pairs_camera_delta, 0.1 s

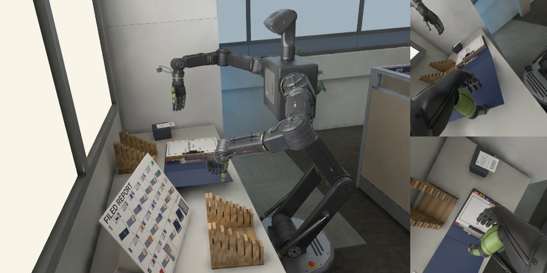R -167 -169 1719, -4 92 -38, 1 38 93, 60, tips 15 9 124, 21 85 125, 4 84 125, -12 84 121, -28 87 110. L 67 166 1368, 2 87 49, 25 47 -85, 44, tips 16 -16 125, 21 -75 125, 4 -75 125, -13 -76 122, -27 -78 109. Base. Camera 775, -7 -92 -38

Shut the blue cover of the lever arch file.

R: position x=-8 y=-6 z=-48 rotation rx=+2.6 ry=-0.1 rz=-0.2 grip=+1 thumb thumb_x=+0 thumb_y=+0 thumb_z=+0 index index_x=+0 index_y=+0 index_z=+0 middle middle_x=+0 middle_y=+0 middle_z=+0 ring ring_x=+0 ring_y=+0 ring_z=+0 little little_x=+0 little_y=+0 little_z=+0 | L: position x=-5 y=-44 z=+3 rotation rx=-0.9 ry=+0.1 rz=+0.0 grip=-17 thumb thumb_x=+0 thumb_y=-15 thumb_z=-3 index index_x=+1 index_y=+0 index_z=+1 middle middle_x=+0 middle_y=+0 middle_z=+0 ring ring_x=+0 ring_y=+0 ring_z=+0 little little_x=+0 little_y=+1 little_z=+0 | base forward=+0 left=+0 turn_left=+0.0
